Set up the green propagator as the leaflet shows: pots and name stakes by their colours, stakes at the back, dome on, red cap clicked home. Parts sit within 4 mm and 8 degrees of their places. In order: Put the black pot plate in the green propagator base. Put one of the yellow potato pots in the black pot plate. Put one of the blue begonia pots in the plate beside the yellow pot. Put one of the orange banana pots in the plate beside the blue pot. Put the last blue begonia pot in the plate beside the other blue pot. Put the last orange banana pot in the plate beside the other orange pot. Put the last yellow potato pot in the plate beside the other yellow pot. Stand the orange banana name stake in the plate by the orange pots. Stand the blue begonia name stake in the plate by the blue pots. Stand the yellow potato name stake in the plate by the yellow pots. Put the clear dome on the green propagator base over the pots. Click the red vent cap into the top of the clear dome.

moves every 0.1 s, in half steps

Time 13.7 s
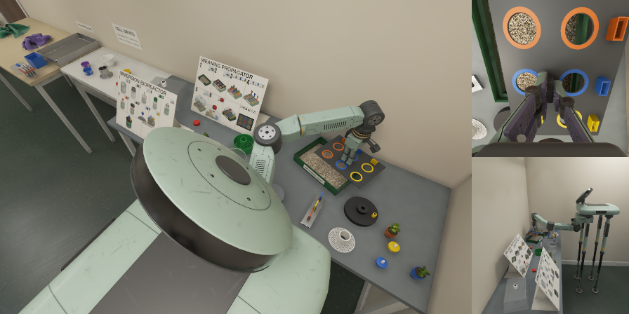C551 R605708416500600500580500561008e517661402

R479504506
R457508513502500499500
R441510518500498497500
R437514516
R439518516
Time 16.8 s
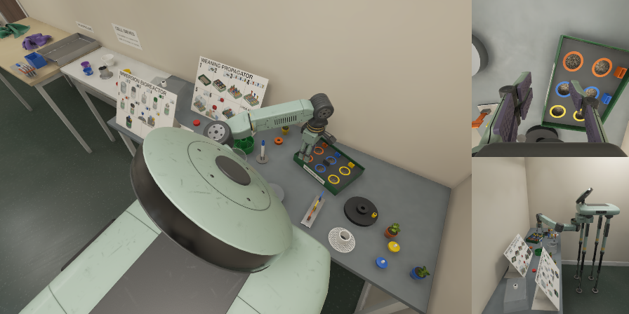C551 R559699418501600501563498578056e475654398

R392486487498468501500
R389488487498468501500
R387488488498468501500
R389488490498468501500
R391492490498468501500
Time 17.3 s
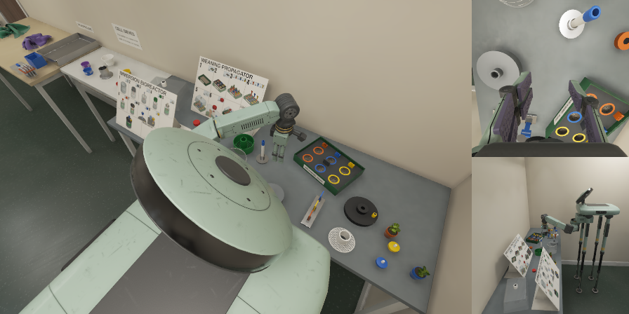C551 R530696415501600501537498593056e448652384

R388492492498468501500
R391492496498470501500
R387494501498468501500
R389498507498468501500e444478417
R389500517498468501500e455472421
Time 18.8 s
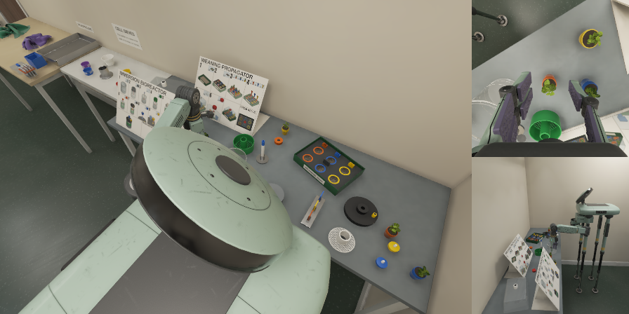C551 R443698436501600500451500587056e420655350

R403516547501474502500
R407522546501480502500
R425526537501488502500
R449530526501494502500
R472526516
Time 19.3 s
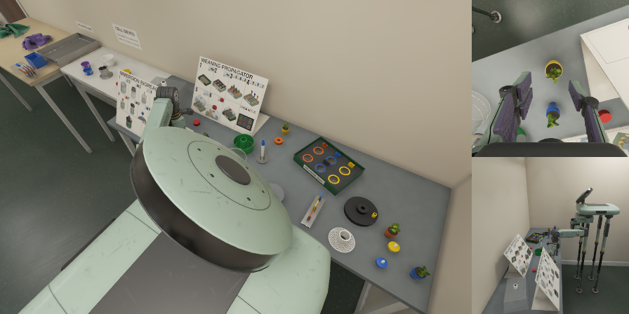C551 R423705446501600500439501579056e422658356

R492512509
hold
hold
hold
R500514500
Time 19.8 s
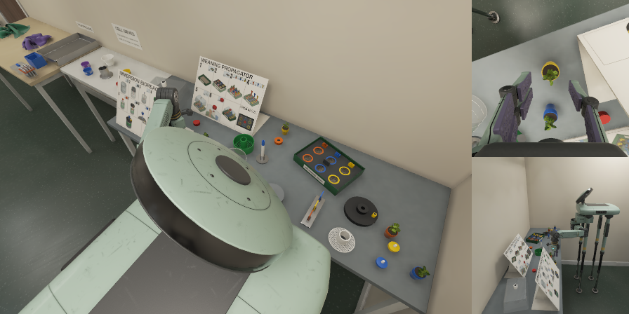C551 R422706446500600501439500580056e422659357

R497528500498498501500
R497538500
R501542502
R502546499
R500546500
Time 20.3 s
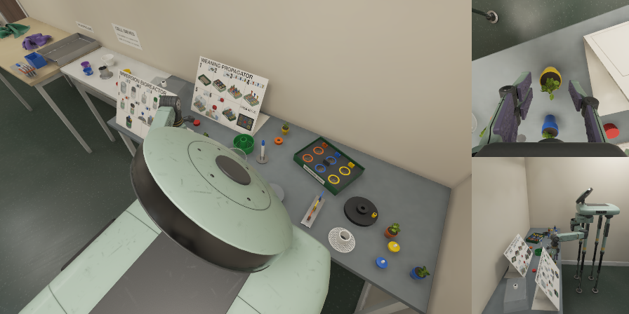C551 R422717446500600500439500579056e421664357

R500538500
R500528500
R500514500
R500504500
hold
R500500500500500500478
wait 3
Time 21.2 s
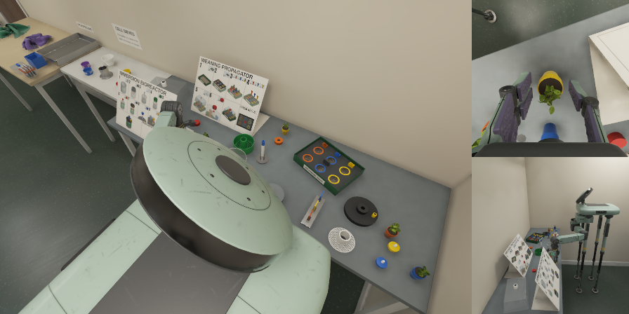C551 R422722446500600500439500579056e420667356

hold
hold
hold
hold
hold
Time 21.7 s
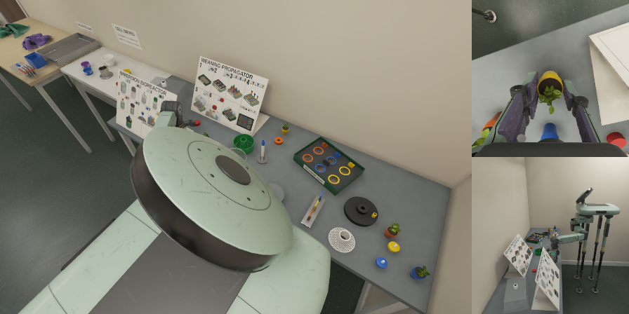C551 R422722446500600500439500579036e420667356

hold
R500484500
R500460500501500502497
R503432500
R508408501
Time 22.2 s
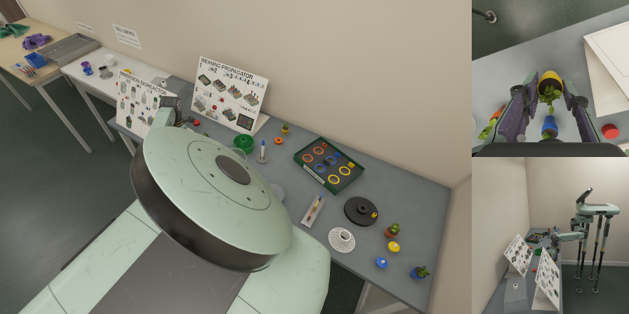C551 R422714446499600500439499579036e421663356

R530406502
R560416507
R584440508
R600456509
R606470510
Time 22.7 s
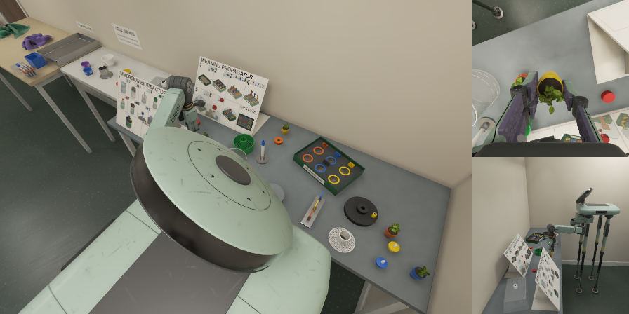C551 R439694448499600500439499579036e426652360

R610476512
R611484510499500498500
R610488509
R612488508
R612488508
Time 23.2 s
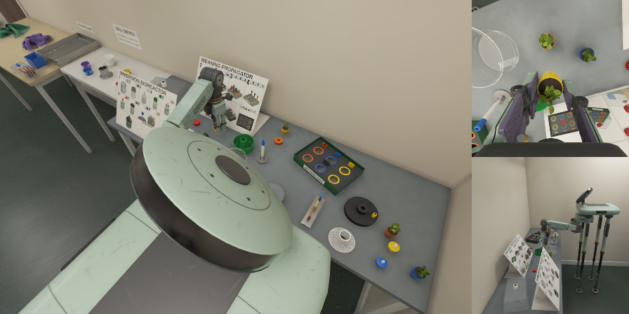C551 R469690450499600500439499579036e435648370

R610490506
R611492503
R613492499
R610494496
R612496492
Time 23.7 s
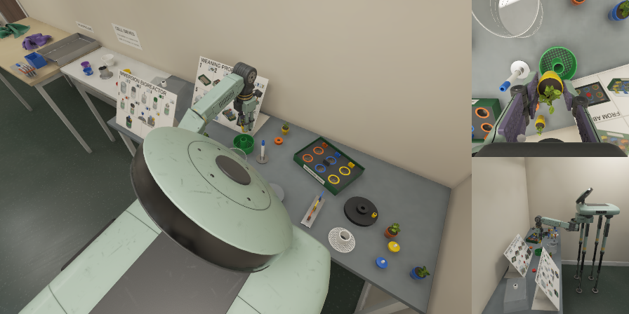C551 R500687451499600500439499579036e447645380

R611496488
R609498484
R610500479
R608504473
R607506468
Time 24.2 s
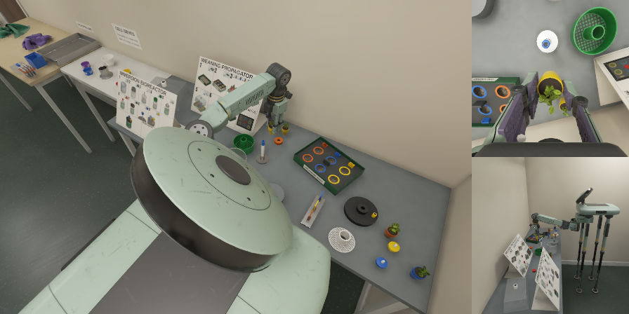C551 R529687446499600500439499579036e462643389

R607508466
R603508464
R601510460
R601512455
R600514453
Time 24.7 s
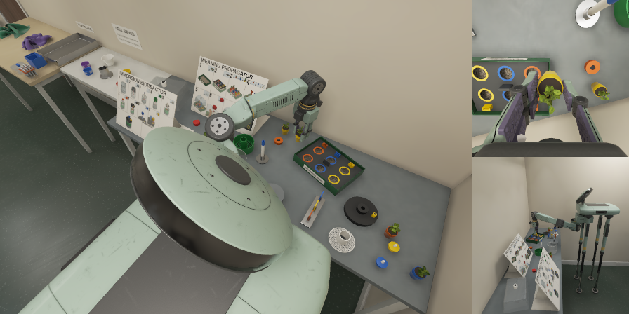C551 R558690436499600500439499579036e479642395

R600514453
R600516453
R599518452
R596522451
R595526453
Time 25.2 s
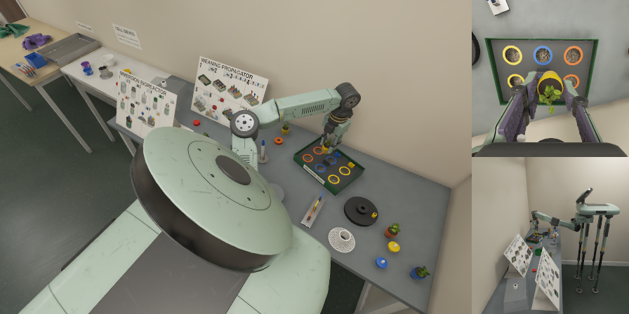C551 R585695423499600500439499579036e499643398

R595534453
R584542458
R567548466
R540548480
R517532492
